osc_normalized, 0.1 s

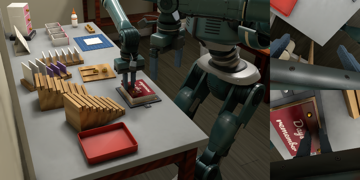R 398 -97 853, 0 -2 -100, 98 -22 0, 19. L 432 158 1041, 0 1 -100, -98 -22 -1, 110. Base. Camera 1005 796 1464, -50 -70 -51, -82 58 0

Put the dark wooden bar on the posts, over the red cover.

[0.000, 0.000, -0.012, 0.000, 0.000, 0.000, 0.83, 0.000, 0.000, 0.000, 0.000, 0.000, 0.000, -1.00, 0.000, 0.000, 0.000]
